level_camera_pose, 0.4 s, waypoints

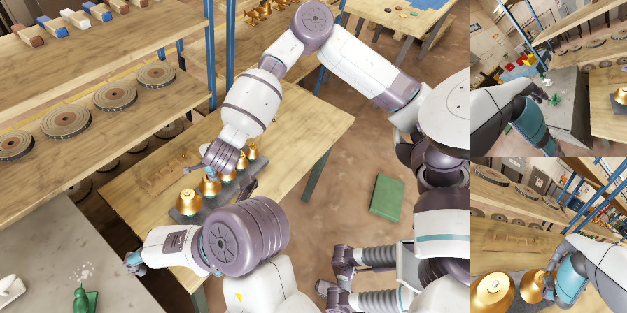R -66 818 601, 0 100 0, -22 0 98, 0, tips 24 42 134, 28 68 135, 9 56 79. L -90 555 187, 0 100 1, 99 0 -10, 119, tips 21 14 152, 30 -130 154, 6 -130 154. Base. Camera 992, 2 77 64, 100 -3 0
R483705400500600500478500598000t500500500i500500500m500500500 L477639297500600501599500490119t500500500i500500500m500500500 B500500500

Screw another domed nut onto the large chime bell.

R483707400500600500478500598000t501507497i500495498
